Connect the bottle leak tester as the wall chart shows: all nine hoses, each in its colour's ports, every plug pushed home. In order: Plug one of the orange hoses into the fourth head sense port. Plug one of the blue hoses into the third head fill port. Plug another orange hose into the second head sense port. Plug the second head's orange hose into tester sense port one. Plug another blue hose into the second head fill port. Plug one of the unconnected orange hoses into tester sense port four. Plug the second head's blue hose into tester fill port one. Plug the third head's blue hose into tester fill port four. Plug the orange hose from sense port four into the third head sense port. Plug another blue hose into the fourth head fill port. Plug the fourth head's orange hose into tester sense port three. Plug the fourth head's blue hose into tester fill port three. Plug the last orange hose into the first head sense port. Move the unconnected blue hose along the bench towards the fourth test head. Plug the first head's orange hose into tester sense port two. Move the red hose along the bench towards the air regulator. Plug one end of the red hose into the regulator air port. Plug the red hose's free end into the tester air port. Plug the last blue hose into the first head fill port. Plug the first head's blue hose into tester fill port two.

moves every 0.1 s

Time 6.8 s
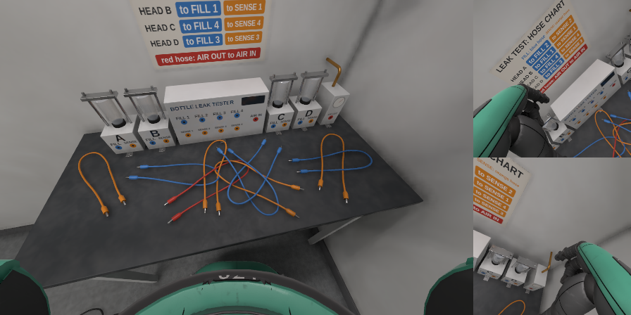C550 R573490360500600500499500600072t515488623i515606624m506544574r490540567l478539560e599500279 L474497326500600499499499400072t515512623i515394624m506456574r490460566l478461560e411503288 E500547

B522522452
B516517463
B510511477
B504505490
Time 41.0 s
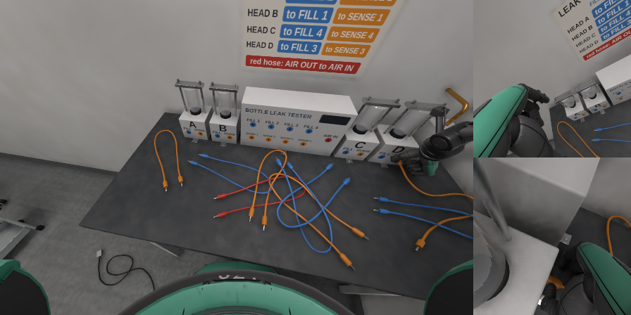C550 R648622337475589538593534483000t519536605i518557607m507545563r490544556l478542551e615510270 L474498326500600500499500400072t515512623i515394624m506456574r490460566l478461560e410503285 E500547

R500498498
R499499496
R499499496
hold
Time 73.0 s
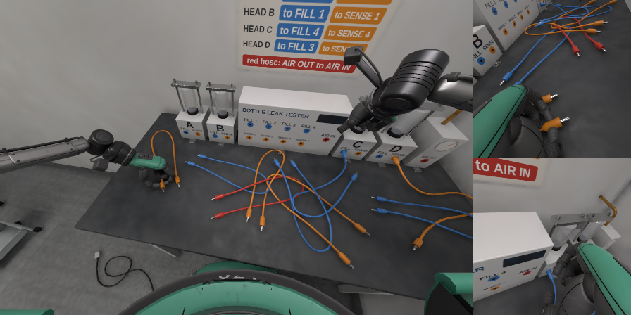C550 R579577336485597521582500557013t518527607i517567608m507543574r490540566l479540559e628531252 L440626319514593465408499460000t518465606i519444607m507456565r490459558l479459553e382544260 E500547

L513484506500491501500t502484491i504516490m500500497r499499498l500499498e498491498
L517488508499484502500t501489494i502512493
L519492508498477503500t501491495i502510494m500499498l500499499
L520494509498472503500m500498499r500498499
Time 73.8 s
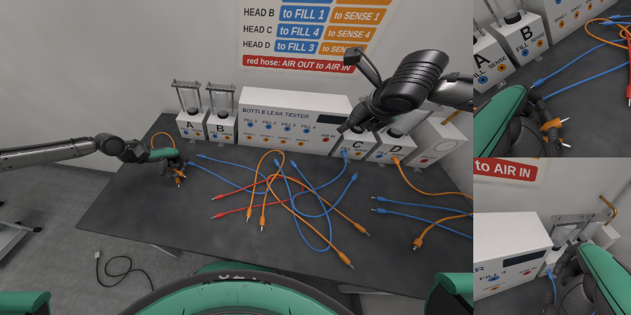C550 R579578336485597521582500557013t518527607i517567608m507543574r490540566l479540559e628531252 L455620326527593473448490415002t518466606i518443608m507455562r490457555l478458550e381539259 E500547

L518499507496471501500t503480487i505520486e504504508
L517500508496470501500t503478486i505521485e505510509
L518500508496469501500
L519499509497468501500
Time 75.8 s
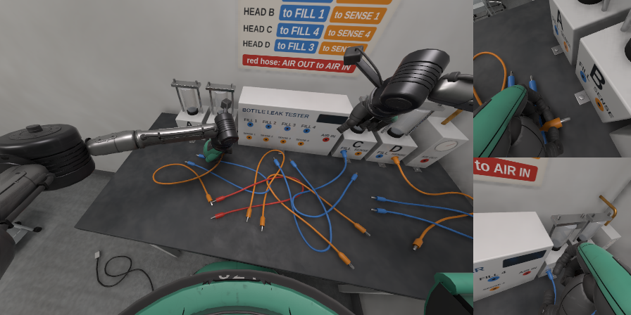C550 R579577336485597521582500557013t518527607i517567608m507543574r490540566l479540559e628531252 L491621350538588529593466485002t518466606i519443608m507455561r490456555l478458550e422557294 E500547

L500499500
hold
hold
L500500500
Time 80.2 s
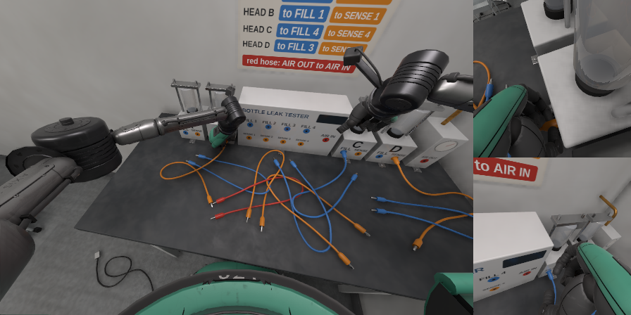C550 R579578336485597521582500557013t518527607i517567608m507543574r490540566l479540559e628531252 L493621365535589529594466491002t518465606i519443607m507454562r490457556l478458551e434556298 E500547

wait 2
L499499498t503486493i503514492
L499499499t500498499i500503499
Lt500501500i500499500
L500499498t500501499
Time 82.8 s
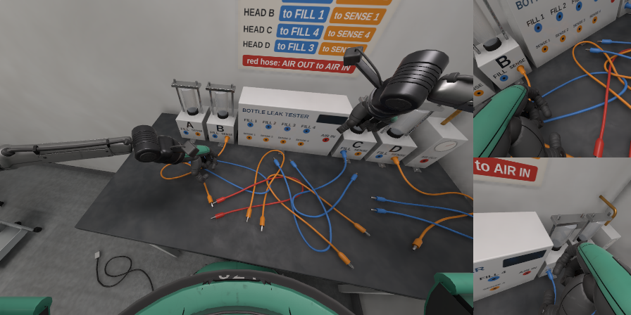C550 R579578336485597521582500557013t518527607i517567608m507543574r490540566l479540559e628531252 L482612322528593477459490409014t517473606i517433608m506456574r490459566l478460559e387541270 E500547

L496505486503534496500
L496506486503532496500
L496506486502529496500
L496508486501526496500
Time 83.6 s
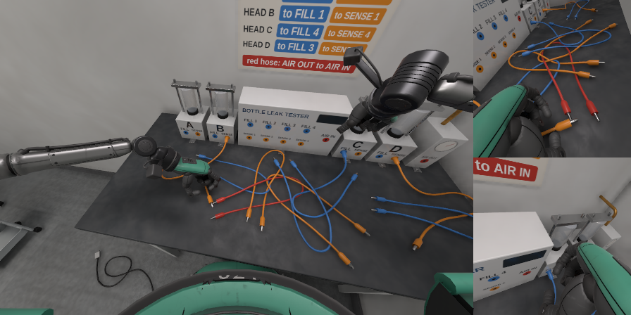C550 R579578336485597521582500557013t518527607i517567608m507543574r490540566l479540559e628531252 L478620309515593466409500459014t517473606i517433608m506456574r490459566l478460559e387546268 E500547

Le500496502
L500500500500500500500
hold
hold
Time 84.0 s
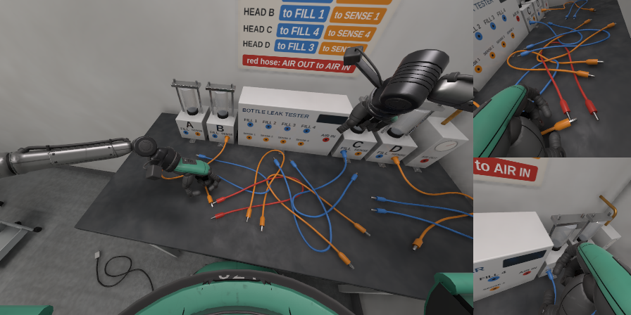C550 R579578336485597521582500557013t518527607i517567608m507543574r490540566l479540559e628531252 L478620308515593466408500460014t517473606i517433608m506456574r490459566l478460559e387545269 E500547

L503503497
L507507495
L508510495
L506512497
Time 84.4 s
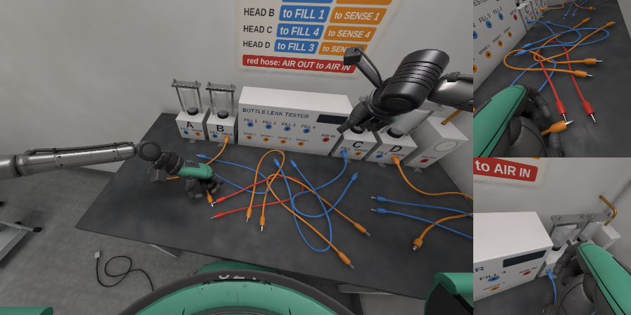C550 R579577336485597521582500557013t518527607i517567608m507543574r490540566l479540559e628531252 L480622307515593466408500460014t517473606i517433608m506456574r490459566l478460559e388546270 E500547

L504512498
L502510498
L501509499
L501508500
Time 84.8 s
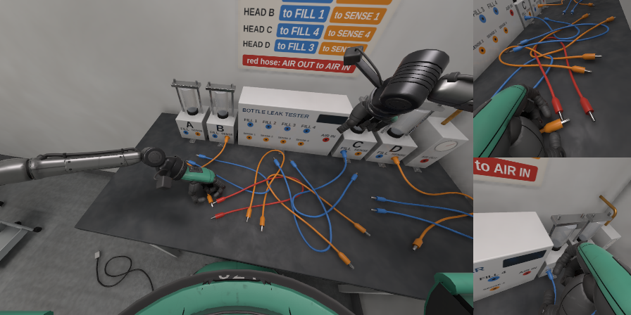C550 R579577336485597521582500557013t518527607i517567608m507543574r490540566l479540559e628531252 L481627306515593466408500460014t517473606i517433608m506456574r490459566l478460559e389548271 E500547

hold
L500501499
Lt500498500i500502500
Lt500495500i500505500
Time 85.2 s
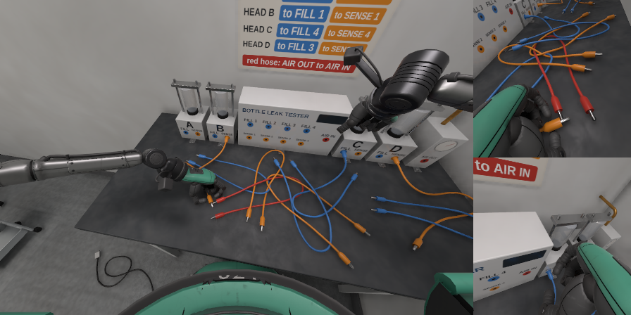C550 R579578336485597521582500557013t518527607i517567608m507543574r490540566l479540559e628531252 L482628306515593466408500460014t517473606i517433608m506456574r490459566l478460559e389549271 E500547

hold
Li501505500
Li501505500
Lt500498500i501505500
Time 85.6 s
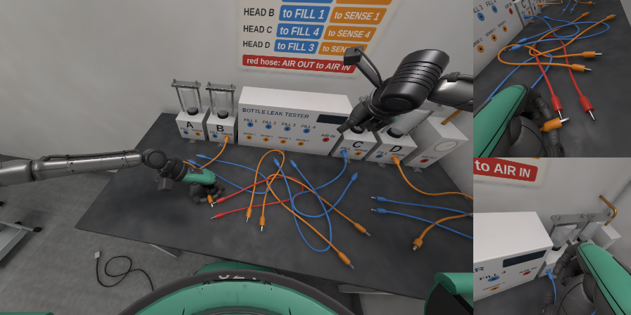C550 R579577336485597521582500557013t518527607i517567608m507543574r490540566l479540559e628531252 L482628306515593466408500460006t518468606i518440608m506456574r490459566l478460559e389549271 E500547

Lt500498500i500505500
Lt500500501i499500500
Lt501493497i501507496m500500499r500500499l500500499
Lt502484491i503514490m500500497r500500497l500500497
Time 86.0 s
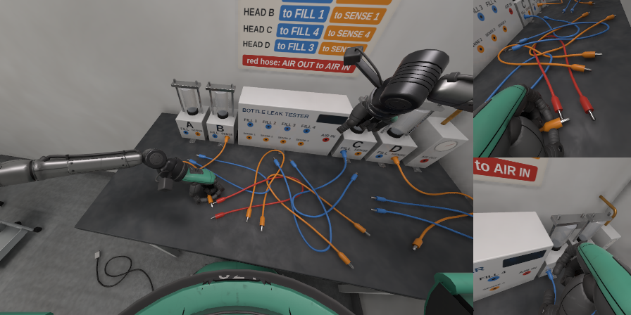C550 R579577336485597521582500557013t518527607i517567608m507543574r490540566l479540559e628531252 L482628306515593466408500460003t518467606i518442607m506456574r490459565l478460559e389549271 E500547

Lt503478486i505520485l501500497
Lt502482490i503516489m500500497r500500497
Lt501486493i502514493m500500497r500500497l501499498
Lt501490496i502511496m500500497l501499498
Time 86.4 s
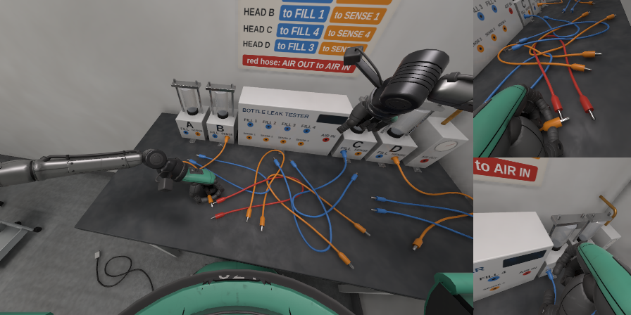C550 R579577336485597521582500557013t518527607i517567608m507543574r490540566l479540559e628531252 L482628306515593466408500460001t518465605i519443607m506456570r490459561l479460556e389549271 E500547

Li501510495m500500497r500500497l500500498
Lt501491495m500500497l500500498
Lm500500497r499499497l500500498
hold
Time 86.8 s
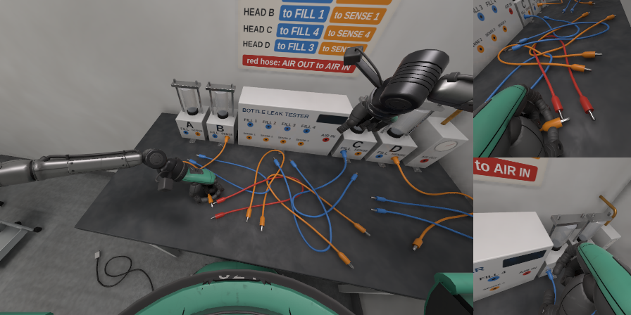C550 R579577336485597521582500557013t518527607i517567608m507543574r490540566l479540559e628531252 L482628306515593466408500460001t518466606i518443608m506456566r491459559l479460553e389549271 E500547

L500495501m500500497l500499498
L501486502
L504479505499496500500m500499498r500499499l500499499
L507478507499491501500
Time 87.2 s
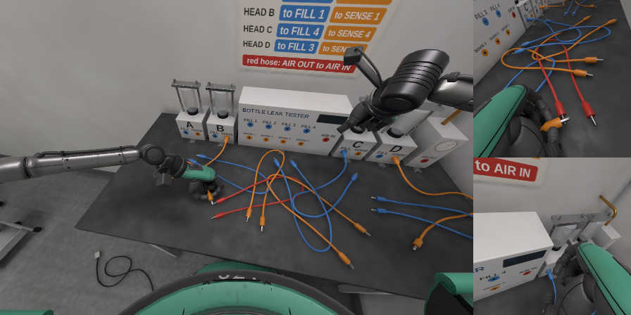C550 R579577336485597521582500557013t518527607i517567608m507543574r490540566l479540559e628531252 L482623307516593466409500458002t518466606i518443608m506456563r490458557l478459551e389547271 E500547

L509480509499483502500
L510484511498476503500e498483502
L510488511498472503500t501489494i503512493r500499499e500487503
L512490511497470503500t501487493i503514492e501500502
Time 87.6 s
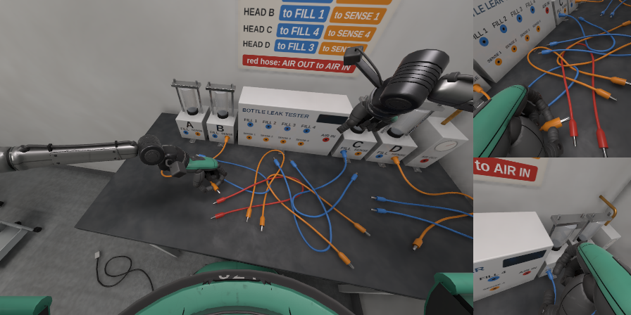C550 R579577336485597521582500557013t518527607i517567608m507543574r490540566l479540559e628531252 L487616312522593470427495431002t518466606i518443608m506455562r490458556l478458551e388541272 E500547

L512491512496469503500t502483490i504517489e503508503
L512493513497468502500t502481489i504518488e507510507
L513494514497467502500t503479487i505520486
L513496513496467502500t503478486i505521485
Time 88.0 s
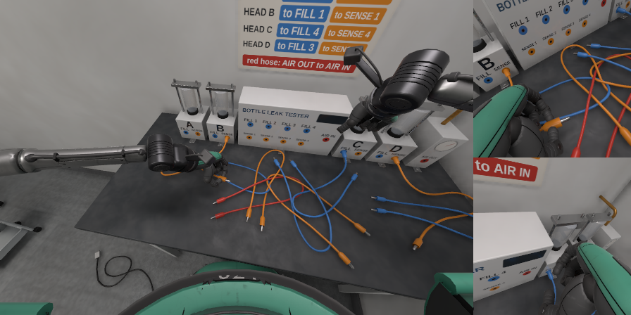C550 R579577336485597521582500557013t518527607i517567608m507543574r490540566l479540559e628531252 L492613317532592477466489407001t518465606i519443607m506455562r490457556l478458551e391545275 E500547

L513497513496467501500
L512499513496467501500
L512499513496467501500e526510522
L512500513496467500500e529509523
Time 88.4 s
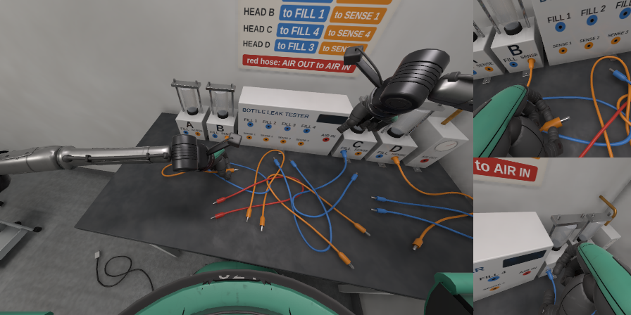C550 R579577336485597521582500557013t518527607i517567608m507543574r490540566l479540559e628531252 L497612323538591487507483402001t518465606i519443608m506455562r490457556l478458551e400551283 E500547

L512501514496467499500e531511521
L513502513495468499500e533513519
L513502514496468499500e535512517
L512503514496468498500e536512515
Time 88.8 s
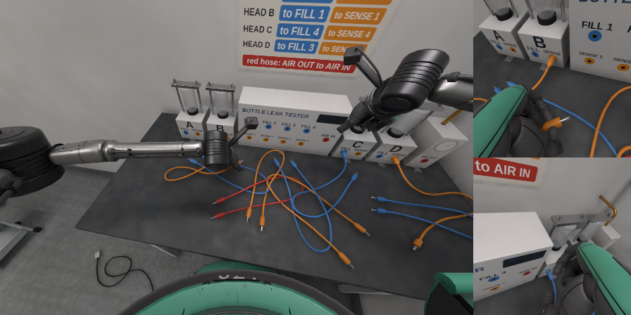C550 R579578336485597521582500557013t518527607i517567608m507543574r490540566l479540559e628531252 L503613330543590503556476421001t518465606i519443608m506455562r490457556l478458551e414556291 E500547

L512503514497468497500e535512512
L512504515497468497500e536513510
L512504515498470497500e534512507
L511505514498473497500e531510505
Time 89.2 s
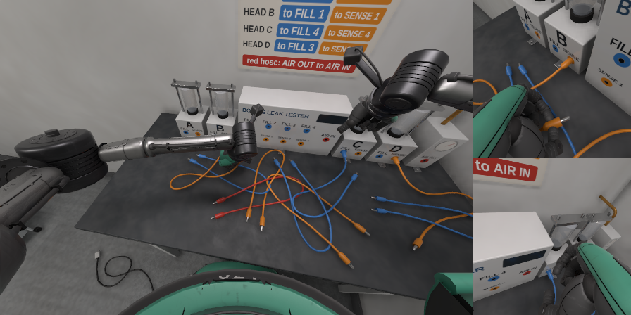C550 R579577336485597521582500557013t518527607i517567608m507543574r490540566l479540559e628531252 L508614337542589520585470456001t518465606i519443608m506455562r490457556l478458551e428561295 E500547

L509505513499476497500e529507504
L507504513499479498500t502481488i505519486
L506504513499485498500i504519487
L506503515500491499500t501485491i503515490m500499499r500499499l500499499
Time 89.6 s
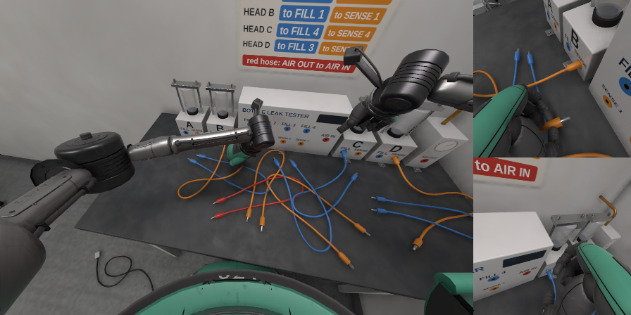C550 R579577336485597521582500557013t518527607i517567608m507543574r490540566l479540559e628531252 L512617343537588530593466484001t518465606i519443608m506455562r490457556l478458551e439564296 E500547

L504502512501495499500t500490494i502511493
L502500506t500491495i502510494
L500500501500500500500
hold
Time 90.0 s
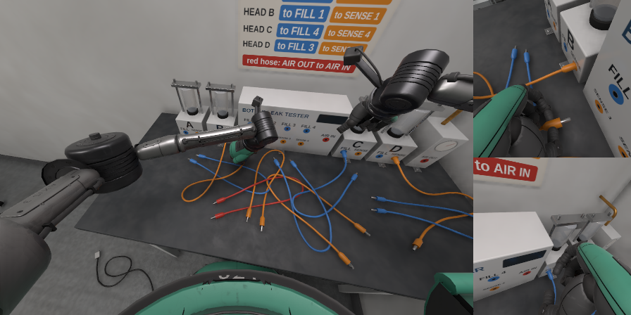C550 R579578336485597521582500557013t518527607i517567608m507543574r490540566l479540559e628531252 L513617346536587532593466488002t517465606i519443608m506454562r490456555l478457550e442564297 E500547

hold
hold
hold
L501499505496497501500
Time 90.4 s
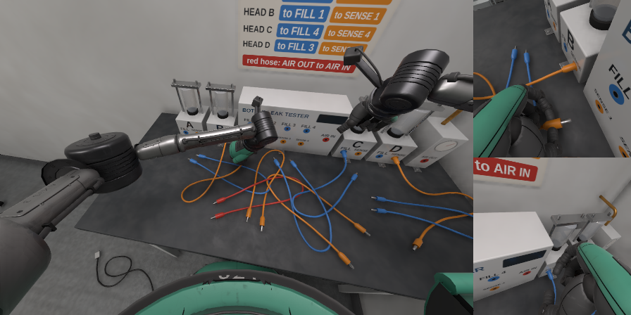C550 R579578336485597521582500557013t518527607i517567608m507543574r490540566l479540559e628531252 L513617346536588532593466488002t517465606i521443608m506454562r490456555l478457550e442564297 E500547

L501499509493494502500
L502499510492493502500
L501500508493494502500t503491495m500501501r500500501l500501501
L501500506494495501500
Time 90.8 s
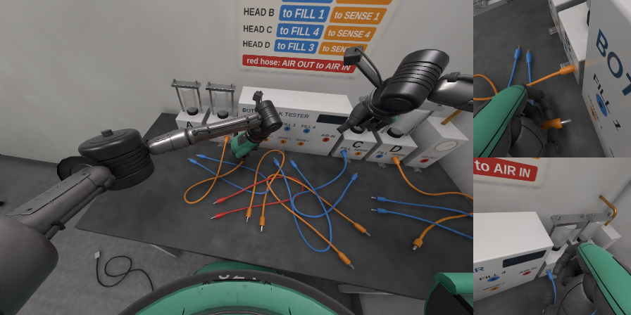C550 R579578336485597521582500557013t518527607i517567608m507543574r490540566l479540559e628531252 L513617350531592525595468500002t517465606i521443608m506455562r490456555l478458550e449562297 E500547

L501500504496496501500
L500499502498498501500
L500499501499500500500
hold
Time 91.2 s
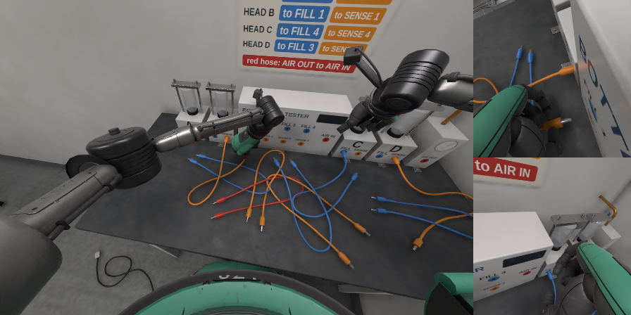C550 R579577336485597521582500557013t518527607i517567608m507543574r490540566l479540559e628531252 L513617351530593522595469504002t518466606i521443608m506455562r490456556l478458551e452562298 E500547

hold
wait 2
L499499500
hold
hold
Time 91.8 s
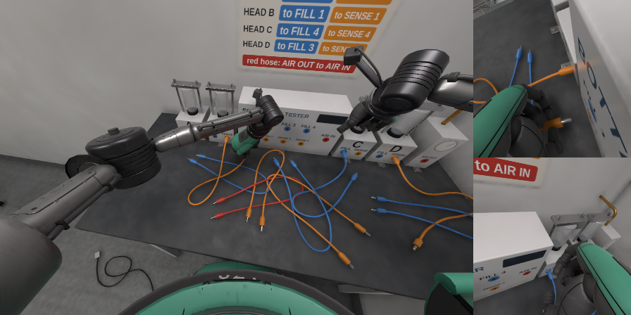C550 R579577336485597521582500557013t518527607i517567608m507543574r490540566l479540559e628531252 L513617351530593522595469504002t518466606i521443608m506455562r490456556l478458551e452562298 E500547

hold
L501500506500501500500
L502500512500503500500
L502500513500503500500
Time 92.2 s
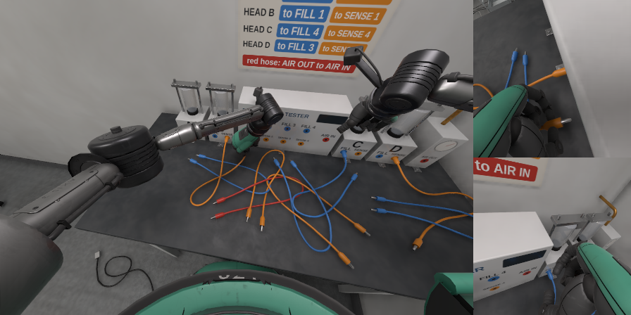C550 R579577336485597521582500557013t518527607i517567608m507543574r490540566l479540559e628531252 L514617354530593521595469502002t518466606i521443608m506455562r490456556l478458551e453561298 E500547

L502500511500502500500
L501500509
L502500507
L502500506500500500500e506493502
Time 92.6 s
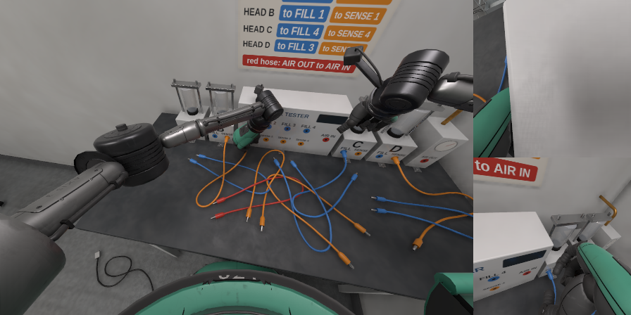C550 R579577336485597521582500557013t518527607i517567608m507543574r490540566l479540559e628531252 L514618358531593520595469501002t518466606i521443608m506455562r490456556l478458551e456560298 E500547

L501499506e504492502
Le502495501
Lt504488494i500513492l501500500
Lt504486492i501515490
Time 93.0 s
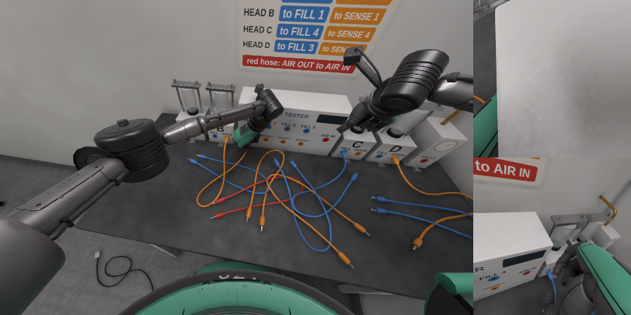C550 R579577336485597521582500557013t518527607i517567608m507543574r490540566l479540559e628531253 L515617359531593520595469500002t517465606i521443608m506455562r490456556l478458551e458557299 E500547

Lt504483491i501517489
Lt505480488i503519487
L499500502t505478486i504520486
L499500504e503495501
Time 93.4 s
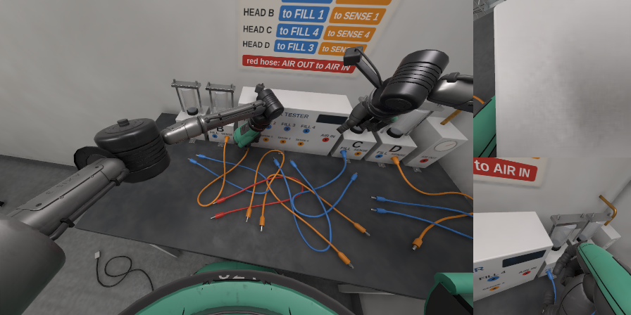C550 R579578336485597521582500557013t518527607i517567608m507543574r490540566l479540559e628531253 L515617359531593520595469500001t518465606i519443607m506455562r490456556l478458551e458557299 E500547

L500501507e505493502
L500500508e507493502
L501501507e507496500
L501500509
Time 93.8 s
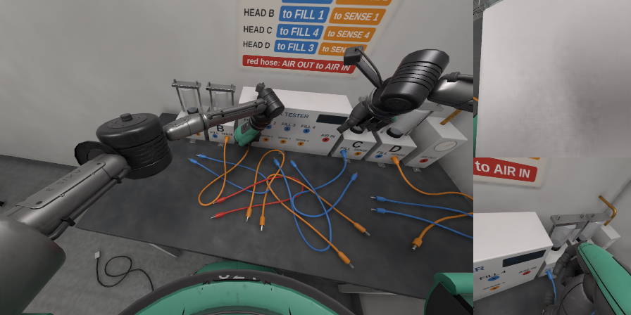C550 R579577336485597522582500557013t518527607i517567608m507543574r490540566l479540559e628531253 L516617361530593520595469500001t517465605i519443607m506455562r490456556l478458551e460555300 E500547

L501500509
L502499510
L502500510
L502501510t505479487i505521485
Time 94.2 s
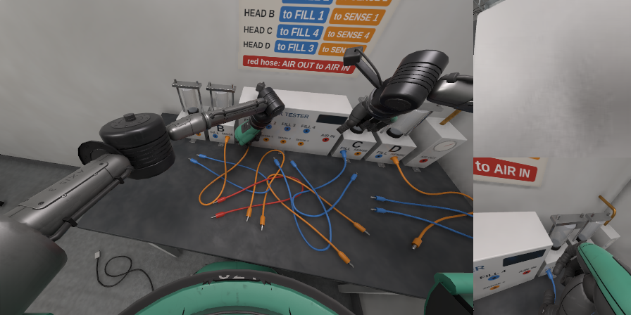C550 R579577337485597522582500557013t518527607i517567608m507543574r490540566l479540559e628531253 L516618362530593520595469501000t515464605i519442607m506455562r490456556l478458551e462555300 E500547

hold
L502500507
L500500502
L499500499
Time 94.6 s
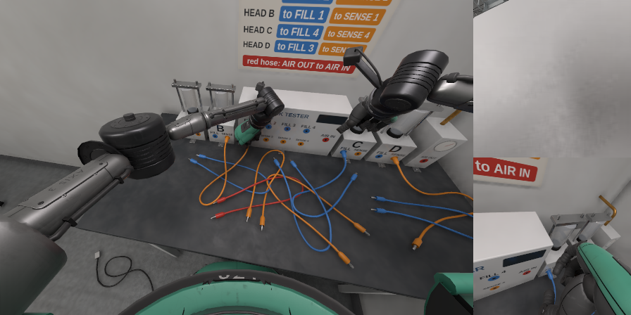C550 R579577336485597521582500557013t518527607i517567608m507543574r490540566l479540559e628531253 L516617362531593521595469500000t516464605i518443607m506455562r490456556l478458551e461555299 E500547

L498500497
L498500495
L498500495
hold
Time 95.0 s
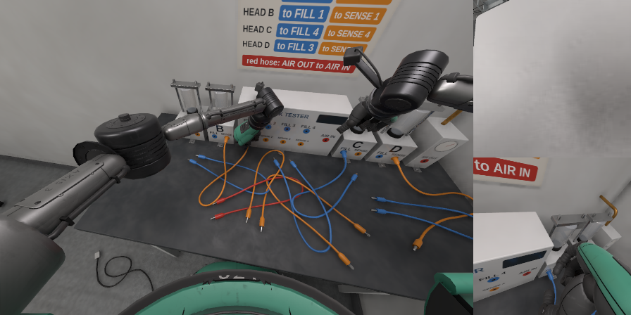C550 R579578336485597521582500557013t518527607i517567608m507543574r490540566l479540559e628531252 L515617361531593521595469500001t517465606i519443607m506455562r490456556l478458551e459555299 E500547

hold
L499501497t502486492i503513492
L499501498t500497499i500503499
Lt500501500i500499500
L499499497t500502500i500499500
